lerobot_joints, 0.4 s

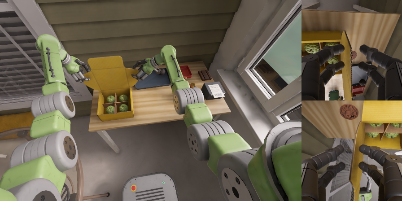R joints -1 43 21 31 76 -94 -148, 731 -7 212, 23 72 -65, -97 17 -15, 27, tips 18 -22 147, 18 21 147, -18 21 146, -18 -21 146. L joints 14 54 14 37 54 -118 -151, 732 293 236, 22 -21 -95, 98 4 22, 27, tips 18 21 146, 18 -21 146, -18 -22 147, -18 22 147. Torso joints 733. Base. Camera 109 -9 808, 56 -9 -83, -15 -99 0
{"right_j1.pos": -0.7, "right_j2.pos": 42.9, "right_j3.pos": 20.7, "right_j4.pos": 30.6, "right_j5.pos": 75.6, "right_j6.pos": -94.4, "right_j7.pos": -148.2, "right_grip.pos": 21, "right_thumb_x.pos": 18.4, "right_thumb_y.pos": -21.5, "right_thumb_z.pos": 146.6, "right_index_x.pos": 18.4, "right_index_y.pos": 21.2, "right_index_z.pos": 146.5, "right_middle_x.pos": -18.4, "right_middle_y.pos": 21.1, "right_middle_z.pos": 146.5, "right_ring_x.pos": -18.4, "right_ring_y.pos": -21.1, "right_ring_z.pos": 146.2, "left_j1.pos": 13.9, "left_j2.pos": 54.2, "left_j3.pos": 14.2, "left_j4.pos": 37.4, "left_j5.pos": 54.2, "left_j6.pos": -117.6, "left_j7.pos": -150.8, "left_grip.pos": 21, "left_thumb_x.pos": 18.4, "left_thumb_y.pos": 21.4, "left_thumb_z.pos": 146.4, "left_index_x.pos": 18.4, "left_index_y.pos": -21.2, "left_index_z.pos": 146.3, "left_middle_x.pos": -18.4, "left_middle_y.pos": -21.9, "left_middle_z.pos": 146.9, "left_ring_x.pos": -18.4, "left_ring_y.pos": 21.7, "left_ring_z.pos": 146.6, "t1.pos": 732.5, "forward.pos": 0.0, "left.pos": 0.0, "turn_left.pos": 0.0}

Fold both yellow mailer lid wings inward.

{"right_j1.pos": -0.8, "right_j2.pos": 43.0, "right_j3.pos": 20.5, "right_j4.pos": 30.5, "right_j5.pos": 75.5, "right_j6.pos": -94.2, "right_j7.pos": -148.3, "right_grip.pos": 11, "right_thumb_x.pos": 18.4, "right_thumb_y.pos": -14.8, "right_thumb_z.pos": 146.6, "right_index_x.pos": 18.4, "right_index_y.pos": 14.7, "right_index_z.pos": 146.6, "right_middle_x.pos": -18.4, "right_middle_y.pos": 15.2, "right_middle_z.pos": 146.5, "right_ring_x.pos": -18.4, "right_ring_y.pos": -17.1, "right_ring_z.pos": 146.2, "left_j1.pos": 13.8, "left_j2.pos": 54.3, "left_j3.pos": 14.0, "left_j4.pos": 37.3, "left_j5.pos": 54.0, "left_j6.pos": -117.3, "left_j7.pos": -151.0, "left_grip.pos": 13, "left_thumb_x.pos": 18.4, "left_thumb_y.pos": 15.2, "left_thumb_z.pos": 146.4, "left_index_x.pos": 18.4, "left_index_y.pos": -17.0, "left_index_z.pos": 146.3, "left_middle_x.pos": -18.4, "left_middle_y.pos": -14.1, "left_middle_z.pos": 146.5, "left_ring_x.pos": -18.4, "left_ring_y.pos": 15.3, "left_ring_z.pos": 146.6, "t1.pos": 732.6, "forward.pos": -0.1, "left.pos": 0.0, "turn_left.pos": 0.0}
